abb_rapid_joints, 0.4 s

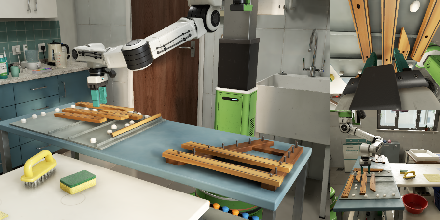R joints 9 71 93 95 -72 -91 -27, 558 -393 88, -1 5 -100, -98 -22 0, 51. Torso joints 503. Base. Camera 1677 675 470, -81 -52 -27, -54 84 0
MoveAbsJ [9.0,70.6,92.8,94.5,-71.7,-91.4,-26.9], vmax, fine, tool0;
g_MoveTo 51.4;
Set_torso [503.0];
Set_base [0.0,0.0,0.0];

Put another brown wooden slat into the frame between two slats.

MoveAbsJ [18.0,71.0,91.2,84.6,-71.7,-89.8,-13.8], vmax, fine, tool0;
